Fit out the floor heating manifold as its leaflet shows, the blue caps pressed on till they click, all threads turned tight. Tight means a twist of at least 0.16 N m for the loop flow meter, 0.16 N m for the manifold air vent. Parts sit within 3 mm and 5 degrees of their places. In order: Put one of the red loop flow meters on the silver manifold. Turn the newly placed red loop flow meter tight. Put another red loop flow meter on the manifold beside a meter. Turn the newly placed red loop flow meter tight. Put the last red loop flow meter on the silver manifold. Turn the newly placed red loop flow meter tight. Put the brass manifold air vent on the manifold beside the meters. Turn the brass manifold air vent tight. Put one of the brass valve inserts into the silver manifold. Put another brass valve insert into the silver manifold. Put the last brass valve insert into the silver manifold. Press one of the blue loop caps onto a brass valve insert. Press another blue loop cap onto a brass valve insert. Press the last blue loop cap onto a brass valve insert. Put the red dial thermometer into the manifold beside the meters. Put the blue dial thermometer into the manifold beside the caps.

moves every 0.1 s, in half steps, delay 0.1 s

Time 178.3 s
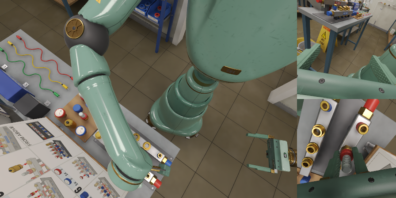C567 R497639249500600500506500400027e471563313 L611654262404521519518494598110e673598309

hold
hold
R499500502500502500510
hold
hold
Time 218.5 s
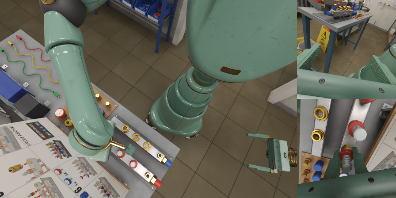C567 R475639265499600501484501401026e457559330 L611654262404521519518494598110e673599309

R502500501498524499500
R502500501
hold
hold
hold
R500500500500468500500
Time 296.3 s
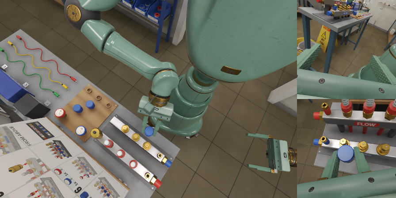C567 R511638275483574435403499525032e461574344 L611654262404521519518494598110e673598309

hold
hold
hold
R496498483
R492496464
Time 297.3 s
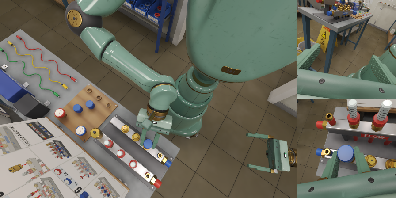C567 R509640264484574435403500524032e462574339 L611654262404521519518494598110e672598309

R499528502
R499526502
R500524500
R500520500
R500514500
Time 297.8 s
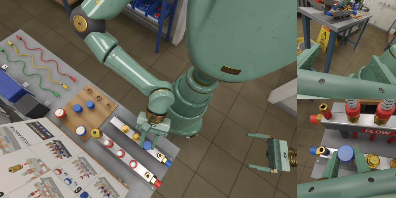C567 R509647263484574435403500524032e464577338 L611654262404521519518494598110e673598309

R500512500
R498514499e504500491
R499514497
R499514497
hold
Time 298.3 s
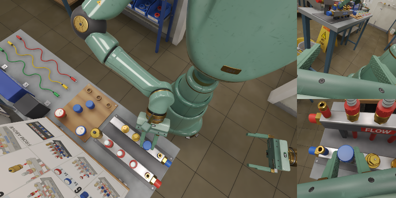C567 R509648264484574434403500524032e464577338 L611654263404521519518494598110e672598309

hold
R500504500
R502496501
R502494501
hold
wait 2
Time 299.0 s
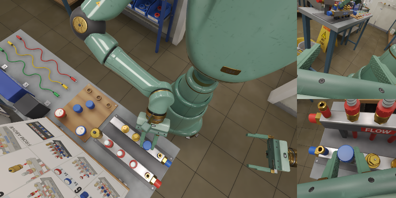C567 R509648264484574435403500524032e464577338 L611654262404521519518494598110e673598309

R502494501500500500510
hold
hold
R499500502
hold
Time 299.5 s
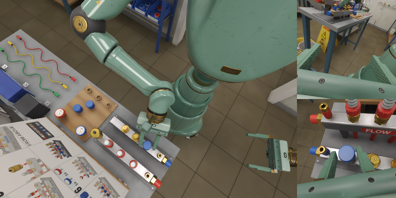C567 R509647264484574435403500524042e464577338 L611654262404521519518494598110e673598309

hold
hold
R500480500
R497462505
R483452522500508500500
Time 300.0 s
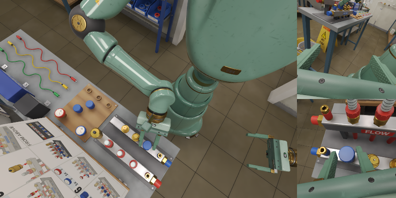C567 R509643264484574435403500524042e463575338 L611654262404521519518494598110e673598309

R466458545500514500503
R446480565500520500500
R432502575500524500500
R423518576500524500500
R417522573500524500504
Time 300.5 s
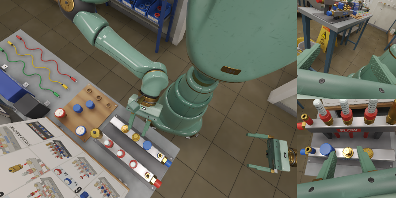C567 R497639278474574438408500539045e457570348 L611654262404521519518494598110e672598309

R418522569500524500500
R416524565502524501500
R412526563502524501500
R410526559499524502500
R409526553500524500500
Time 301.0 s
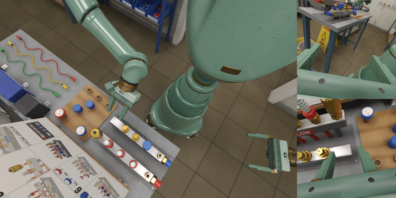C567 R472646297460574446420500560049e451561365 L611654262404521519518494598110e673598309

R408526550500524500500
R410524544500524500500
R413524539500522500500
R428518527502518501500
R449512520502512501500e497490498
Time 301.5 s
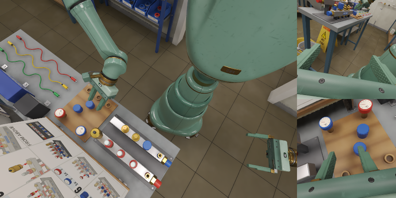C567 R449653307450574455433500574049e449556370 L611654262404521519518494598110e673598309

R466506512500508500500
R480504506500506500500
hold
hold
hold
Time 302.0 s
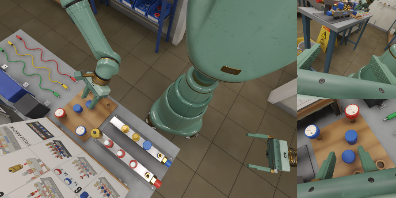C567 R444654309448574458437500577049e449555369 L611654262404521519518494598110e672598309

hold
R498520499
R497540501
R499546502
R499538502
R502522501
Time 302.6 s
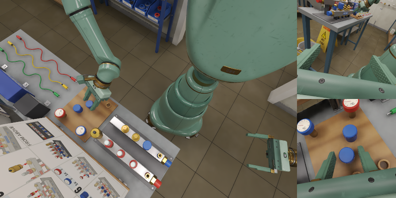C567 R444662309448574458437500577049e451560367 L611654262404521519518494598110e672598309

hold
hold
R500500500500500500460
R500500500500500500460
R500500500500500500468
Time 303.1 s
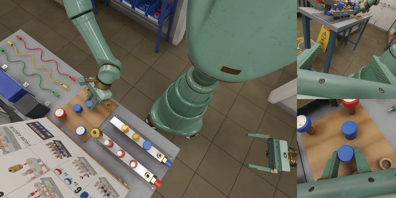C567 R444663309448574457436500577032e451562366 L611654262404521519518494598110e672598309

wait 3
R504480498500494500500
R514460493500488500500
R534448481500478500500
R552448471500470500500
R565452466500464500500
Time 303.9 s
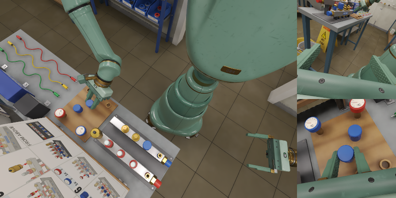C567 R447657307452574453430500572032e450557368 L611654262404521519518494598110e672598309

R569458463500462500500
R570462464500464500500
R571464463500464500500
R574466462500462500500
R576472463498462499500
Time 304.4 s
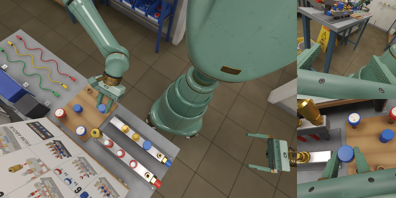C567 R465645298469575441411499545032e448553369 L611654262404521519518494598110e672598309

R576476463498464499500
R576478463500464500500
R579482463500464500500
R577486466500464500500e502510468
R564490470500470500500
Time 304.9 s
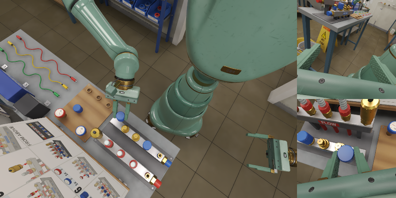C567 R485639288490574434401499513032e449555365 L611654262404521519518494598110e672598309

R548494476500478500500
R533498486501486498500
R520500491501490498500
R509500497
hold
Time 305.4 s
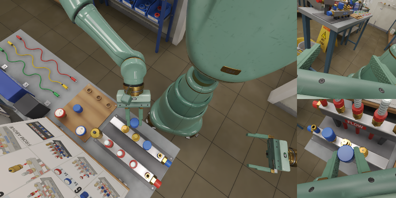C567 R498638282504575434400499493032e449557358 L611654262404521519518494598110e673598309

hold
hold
R499500483
R502500463498500499500
R505500451
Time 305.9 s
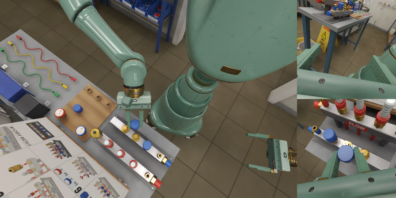C567 R498638280504575434400499493032e450558357 L611654262404521519518494598110e673598309

R504502453
R503512469
R501522487
R498528499
R499528502
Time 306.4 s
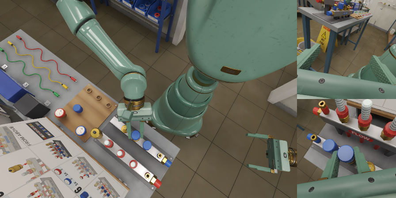C567 R498642272504574433400500493032e452561351 L611654262404521519518494598110e673598309

R502526501
R502524501
R500518500
R500514500
R500512500
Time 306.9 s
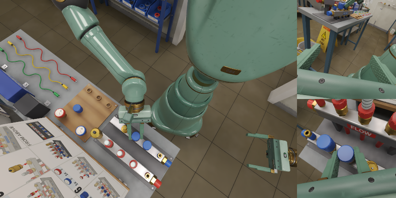C567 R498648272504574433400500493032e454565350 L611654262404521519518494598110e673598309

R500516500
hold
hold
R500504500
R501496503
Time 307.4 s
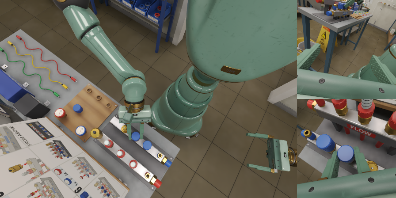C567 R498648272504574433400500493032e454565350 L611654262404521519518494598110e673599309

R501494503
hold
hold
R502494501500500500510
hold
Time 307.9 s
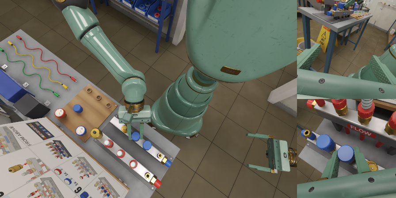C567 R499647271504574433400500493042e454565350 L611654262404521519518494598110e673598309

hold
R499500502
hold
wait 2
R499480502
R496462502500502500500
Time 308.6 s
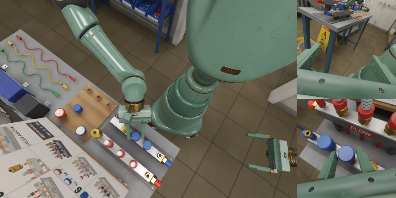C567 R498647272504574433400500493042e453564351 L611654262404521519518494598110e673599309

R477454509500510500500
R454458520500522500503
R430478531500530500500
R416500539500534500500
R409516541500536500500
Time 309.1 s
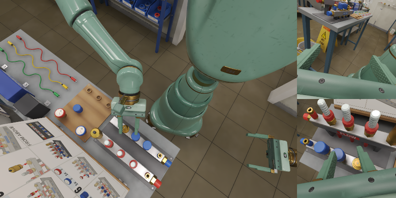C567 R489638276495574433400500507045e450558357 L611654262404521519518494598110e673598309

R410520540497536501504
R412522541499536502500
R411522543500536500500
R410524544500536500500
R413526544500536500500
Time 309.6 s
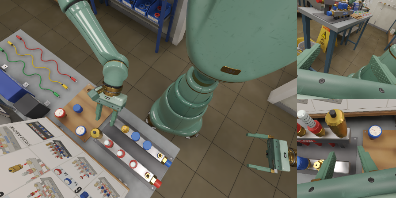C567 R466643287474574438408500539049e448555365 L611654262404521519518494598110e673598309

R413526544500538500500
R413526544499538502500
R415526543499536502500e500498500
R421524542500534500500
R436518533500528500500
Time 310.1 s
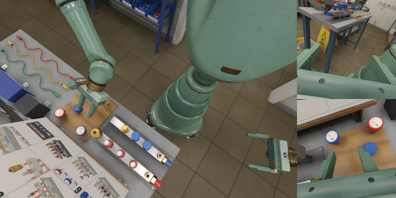C567 R443650298455573449426501567049e448554368 L611654262404521519518494598110e673598309

R455516526502520501500
R469508516502512501500
R482504510500508500500
R492502505
R499500502
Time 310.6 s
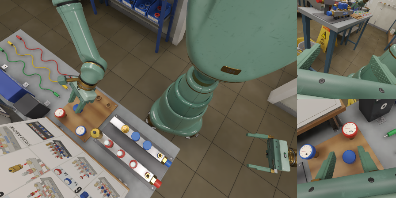C567 R431654304447574458439501579049e449555367 L611654262404521519518494598110e672598309

hold
hold
R500520500
R503542499502500501500
R503548499
R502538501
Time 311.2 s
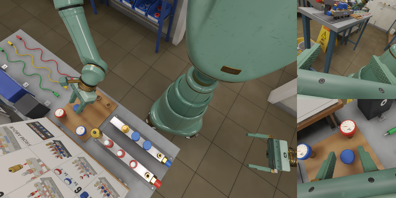C567 R431660304446574459439500579049e450560365 L611654262404521519518494598110e672598309

R501520503
hold
R500500500
R500500500500500500460
R500500500500500500460
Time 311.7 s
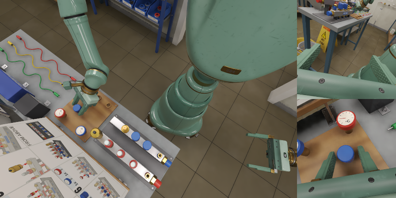C567 R431664304446573459439500579049e451562364 L611654262404521519518494598110e672598309

R502500501500500500463
hold
hold
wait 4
R507476497500494500500
R516454494500486500500
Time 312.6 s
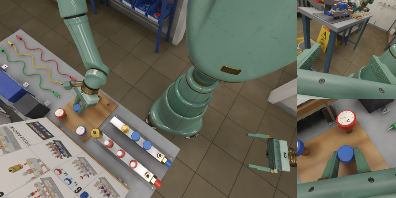C567 R431664304446573459439500579032e451562364 L611654262404521519518494598110e672598309

R541444488500476500500
R566450483500466500500
R581458478500460500500
R584464476500458500500
R588468478500458500500
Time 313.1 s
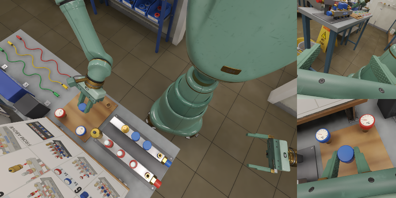C567 R444652301458574447422499562032e448553369 L611654262404521519518494598110e672598309

R590472479500458500500
R591474480500460500500
R592474478500460500500
R592474478500460500500
R590474479500460500500
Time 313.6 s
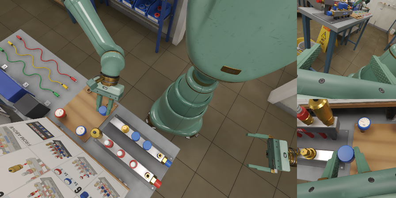C567 R467644295479574436405499530032e448551370 L611654262404521519518494598110e672598309

R577478483501464498500
R562484488499472497500
R543490492498482499500
R527492496500488500500
R514496497
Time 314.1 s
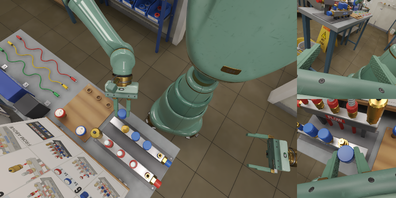C567 R486639291499574432400499501032e448552368 L611654262404521519518494598110e672598309

hold
hold
hold
R497498482
R498496463498500499500e500506474
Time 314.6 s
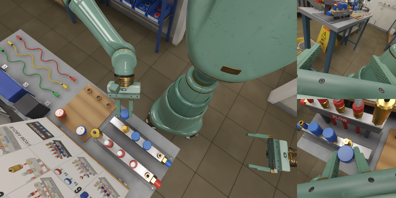C567 R487638291500574433400499499032e448552367 L611654262404521519518494598110e672598309

R499498450
R501502451
R500512467
R500522486
R501528498
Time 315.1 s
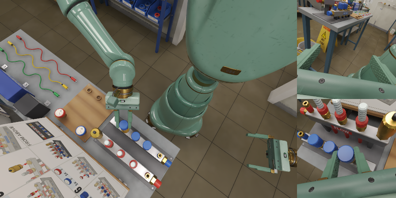C567 R487639280500574432400499499032e448555360 L611654262404521519518494598110e673599309

R501528503
R499526502
R499524502
R500520500
R498514499
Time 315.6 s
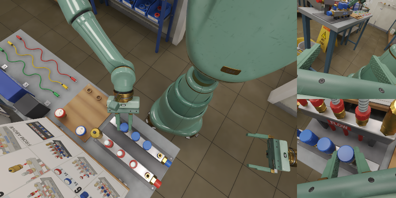C567 R487647280500574432400499499032e450560358 L611654262404521519518494598110e673599309

R499512497
R498514499
R499514497
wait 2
R498504499
R499496502
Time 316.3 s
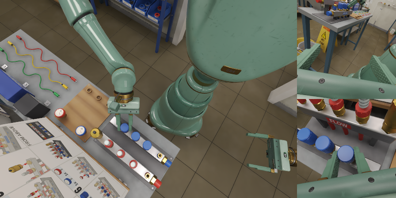C567 R487648280500573432400500499032e451561358 L611654263404521519518494598110e673599309

R499494502
hold
hold
R500494500500500500510
hold
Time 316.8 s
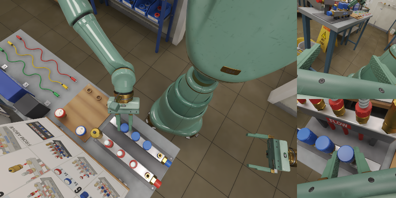C567 R487648280500573432400500499032e451561358 L611654262404521519518494598110e673599309

hold
hold
R499500502
hold
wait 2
R500480500
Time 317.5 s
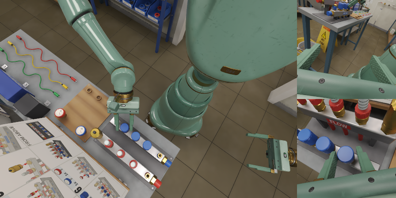C567 R487647280500573432400500499042e450560359 L611654262404521519518494598110e673599309

R494460501500502500503
R470450507500510500500
R441456514500518500505
R413478520500524500500
R395500523500528500504
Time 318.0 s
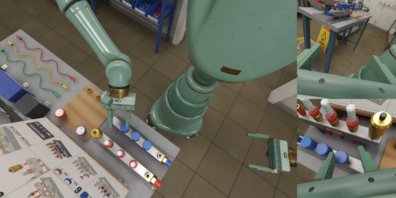C567 R479638282494573432400500508050e447551365 L611654262404521519518494598110e673599309

R389514524499530502500
R391518525499530502500
R392520528500530500500
R391520525500530500500
R393524526500530500500
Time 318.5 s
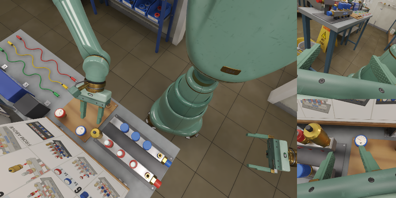C567 R453641287478573436405500532054e447548369 L611654262404521519518494598110e673599309

R393524526500530500503
R396524526500530500500
R403522525499528502500
R422516521499522502500
R444512516500516500500
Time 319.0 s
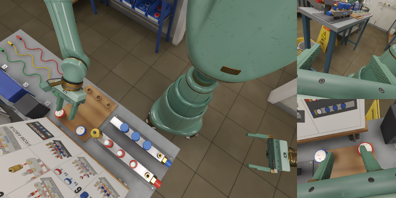C567 R423648294461573444418500558057e447551369 L611654262404521519518494598110e673599309

R466508509502510501500
R480506506502506501500
R491502503500504500500
hold
hold
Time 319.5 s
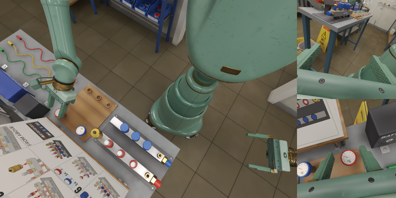C567 R416650296457573447423500563057e448552368 L611654262404521519518494598110e673599309

R500518500
R502538501
R502544501e509532479
R501536503
R500520500
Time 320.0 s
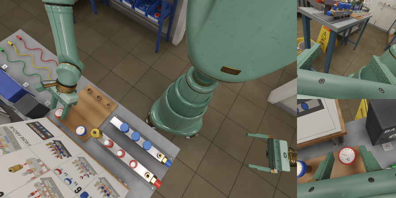C567 R416657296457573447423501563057e449558364 L611654262404521519518494598110e673599309

R502508501
hold
R502500501502500501460
R500500500502500501460
R500498500500500500461
